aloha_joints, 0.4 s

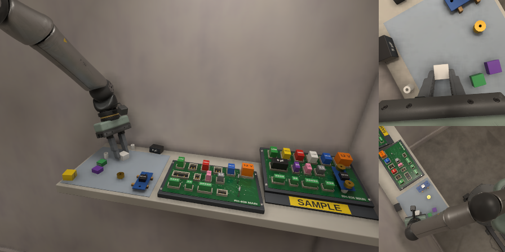R joints -22 43 4 90 -29 54 118, 583 169 19, 10 -34 -93, -96 -29 0, 27. Torso joints 509. Base. Camera 323 -486 401, 61 70 -37, 77 -63 6
[-0.393, 0.757, 0.069, 1.573, -0.512, 0.937, 2.051, 0.24, 0.509, 0.000, 0.000, 0.000]

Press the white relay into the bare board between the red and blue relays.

[-0.197, 0.697, 0.209, 1.577, -0.317, 0.919, 1.829, 0.00, 0.509, 0.000, 0.000, 0.000]
